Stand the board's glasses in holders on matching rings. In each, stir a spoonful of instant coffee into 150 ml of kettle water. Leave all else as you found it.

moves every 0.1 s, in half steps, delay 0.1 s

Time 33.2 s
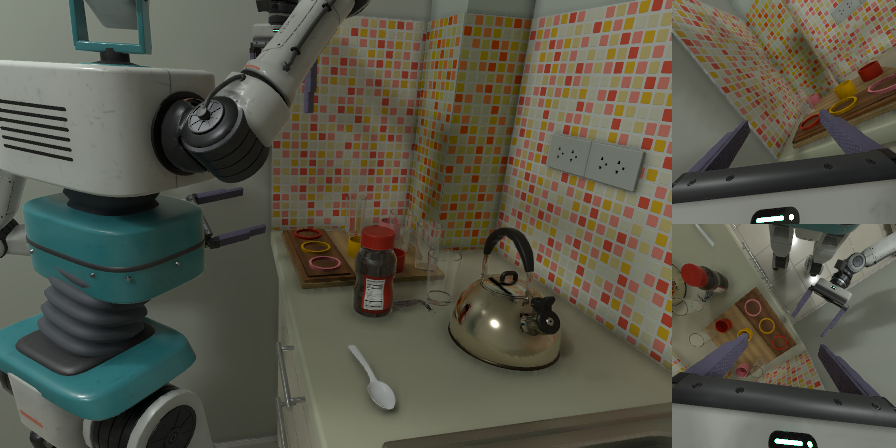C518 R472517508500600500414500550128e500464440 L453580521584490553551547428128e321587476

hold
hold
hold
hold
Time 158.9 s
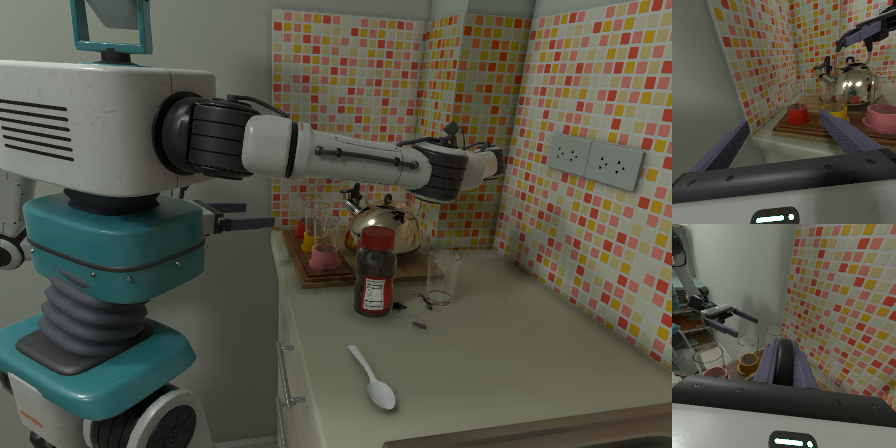C518 R526552515419527552554500584021e538529418 L456583521578513561562501421128e330591474

R440454535492478479500
R439454536492478479500
R440462533490480480500
R447470528491484482500
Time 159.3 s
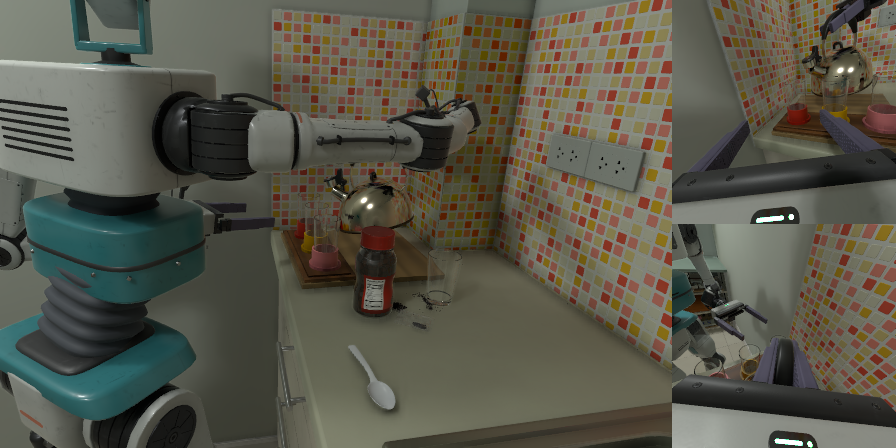C518 R514543523418544536539498592021e534520432 L456583521578513562562501422128e331591474

R460478524494488485500
R471488515496492489500
R486496507495496493500
R496498501499498496500
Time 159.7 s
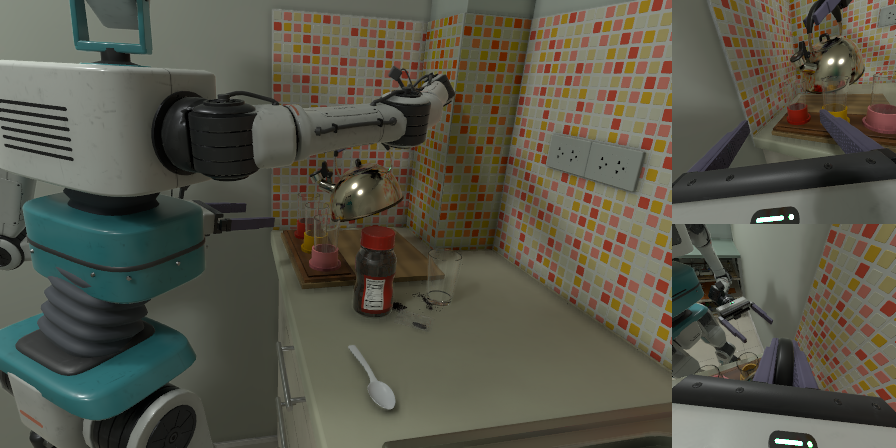C518 R504540528420555525529500596021e528513443 L456583521578513562562500422128e330591474

hold
R499496498
R499494498499500496500
hold
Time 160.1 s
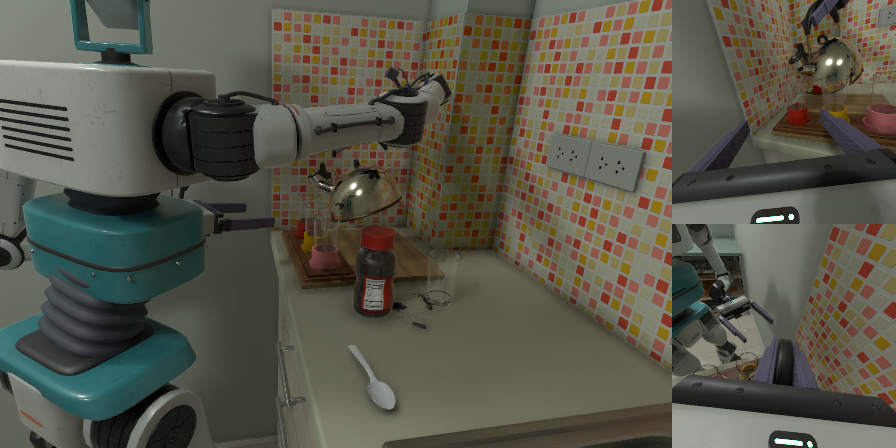C518 R503540529420555524528500596021e527513444 L456583521578513561562500421128e330591474

hold
hold
hold
R500494496
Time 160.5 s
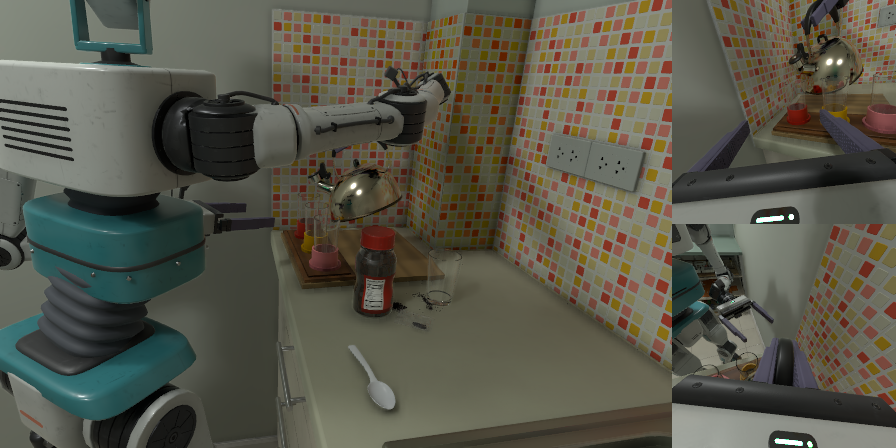C518 R503540529421556523528500596021e527513445 L456583521578513561562500421128e330591474

R499492496
hold
hold
R501494497
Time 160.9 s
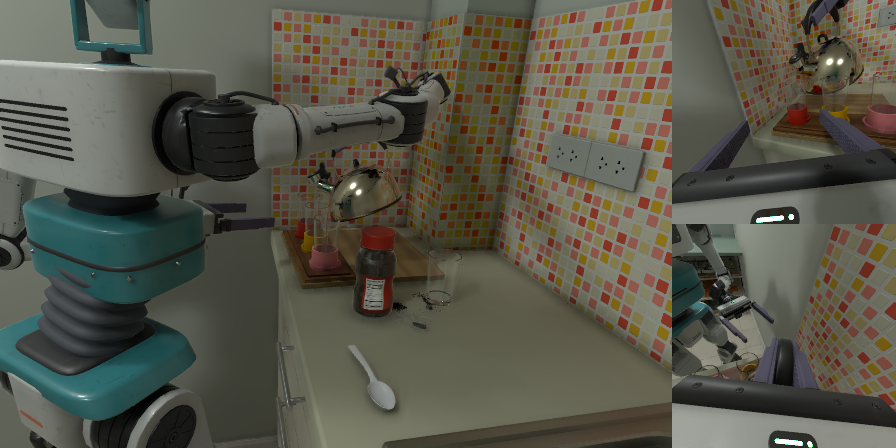C518 R503540529420556523528500596021e527513444 L456583521578513561562501421128e330591474

hold
R499494498498500494500
R496492500497500493500
R492490501498500490500
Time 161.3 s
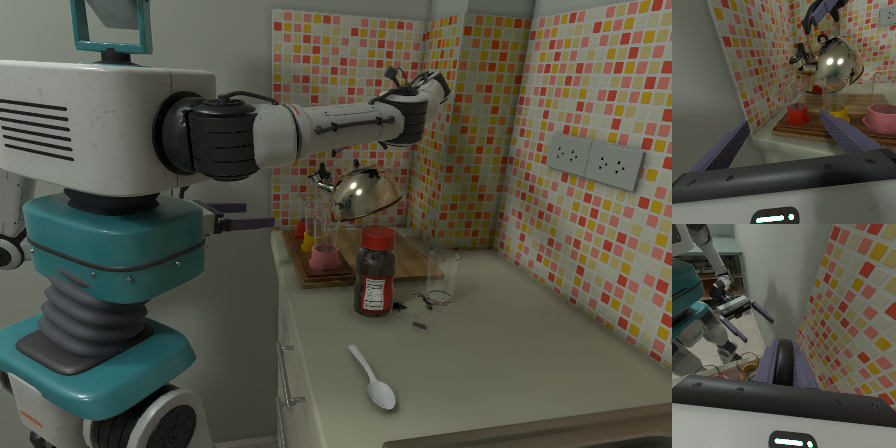C518 R503540529421557523528500596021e527513444 L456583521578513561562501421128e330591474

R491492499498500488500
R493492498
hold
hold
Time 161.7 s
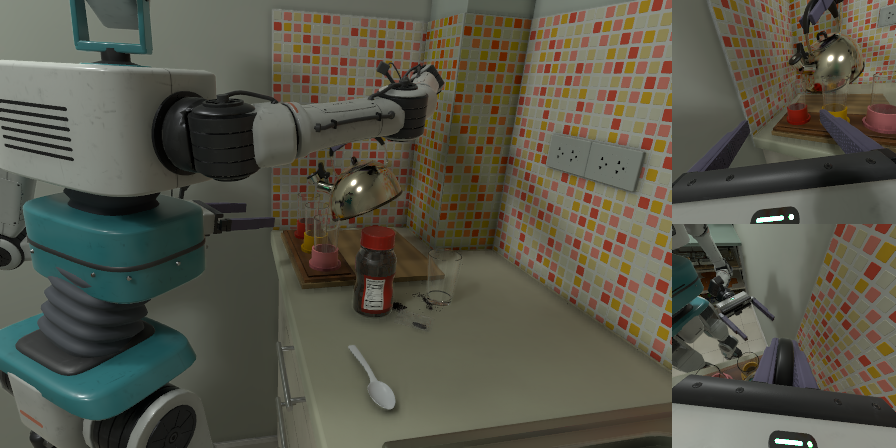C518 R501539529424561522528500596021e527511444 L456583521578513561562500421128e330591474

R502494499499500496500
hold
hold
R497492497497500493500
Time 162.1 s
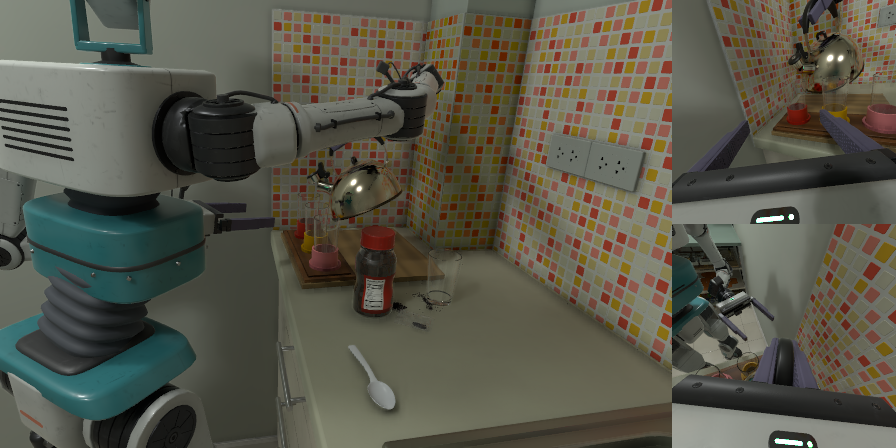C518 R502539529424561522528500596021e527511444 L456583521578513561562500421128e330591474

R493492498497500491500
R492490501498500488500
R492492501498500490500e497482497
R496492500499500492500e497486499
